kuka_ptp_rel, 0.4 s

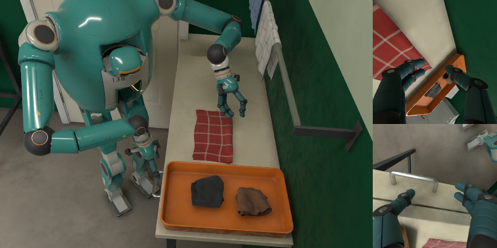R joints 55 39 -70 108 49 -73 -74, 384 -54 744, 16 19 -97, -89 46 -5, 80, tips 0 -49 146, 12 47 147, -12 48 147. L joints 40 63 -34 128 41 -83 -109, 474 254 921, 58 0 -81, 80 18 57, 40, tips 0 29 145, 12 -28 146, -12 -28 147. Torso joints 482. Base. Camera 1002 -461 1760, -51 46 -72, 63 78 4

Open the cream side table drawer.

R: PTP_REL {A1 -0.93, A2 -2.28, A3 -1.27, A4 -4.69, A5 -1.48, A6 2.72, A7 -1.42}
R: GRIP(80.2)
L: GRIP(40.0)
